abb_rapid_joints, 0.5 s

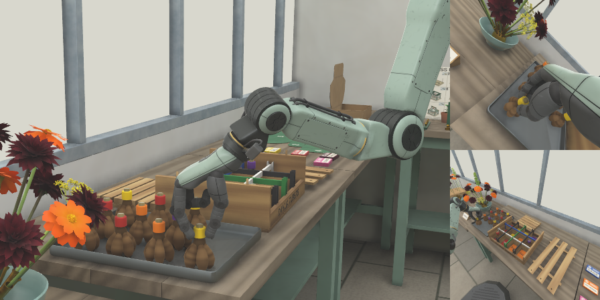R joints -22 14 95 -24 -80 40, 635 157 83, 0 0 -100, 95 -33 0, 16, tips 20 36 149, 31 72 150, 8 72 150, -13 48 79. Torso joints 714. Base. Camera 776 1284 467, -16 -97 -20, -99 16 1
MoveAbsJ [-22.5,13.6,94.6,-24.0,-79.9,39.7], vmax, fine, tool0;
g_MoveTo 16.3;
Set_thumb [19.6,36.3,148.6];
Set_index [30.7,71.7,150.0];
Set_middle [7.9,71.7,149.6];
Set_ring [-13.4,48.4,78.9];
Set_torso [714.5];
Set_base [0.0,0.0,0.0];

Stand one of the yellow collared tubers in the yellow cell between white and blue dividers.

MoveAbsJ [-22.5,14.1,96.3,-23.8,-81.8,38.9], vmax, fine, tool0;
g_MoveTo 0.5;
Set_thumb [20.7,48.8,145.8];
Set_index [29.9,65.2,148.1];
Set_middle [8.0,66.2,147.7];
Set_ring [-13.4,48.9,72.0];
Set_base [-0.1,0.0,0.0];
